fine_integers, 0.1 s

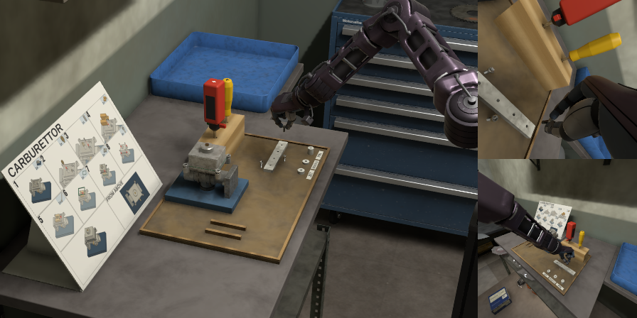R -201 -643 995, -38 -7 -92, 0 -100 7, 0, tips 12 31 105, 14 49 106, 5 37 59, -8 34 53, -18 33 48. Base. Camera 1495 -35 2002, -78 -34 -53, -40 91 1
-20123,-64262,99454,30138,-248,-5901,0,1210,3083,10503,1376,4852,10552,492,3668,5880,-814,3416,5252,-1751,3288,4761,0,0,0

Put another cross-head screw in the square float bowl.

-18313,-65012,104668,30179,-508,-5905,0,1253,3526,10392,1424,4484,10438,489,3659,5858,-822,3427,5289,-1725,3289,4758,2,-9,1
